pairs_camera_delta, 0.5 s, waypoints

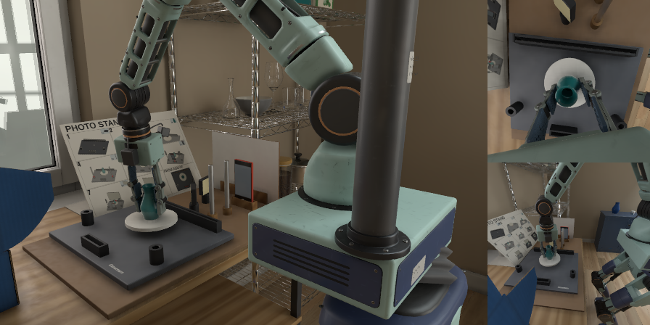R -235 104 973, 6 91 41, 94 8 -33, 49. Base. Camera 1189, -1 -97 -26

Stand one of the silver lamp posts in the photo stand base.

grip=+27 | base forward=+0 left=+0 turn_left=+0.0
